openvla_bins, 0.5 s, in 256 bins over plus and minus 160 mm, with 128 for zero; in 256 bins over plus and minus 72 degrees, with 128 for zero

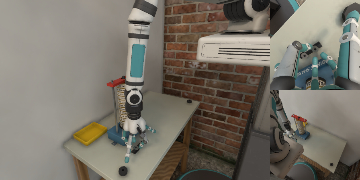R 4 255 719, 5 93 37, -80 -19 57, 35, tips 0 -26 147, 109 -35 132, 15 21 147, -15 21 147, -112 -37 130. Base. Camera 543, -4 -93 -37

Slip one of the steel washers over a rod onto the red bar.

128 143 134 128 128 128 39 128 133 128 128 128 128 125 124 128 131 124 128 128 128 128 128 128 128
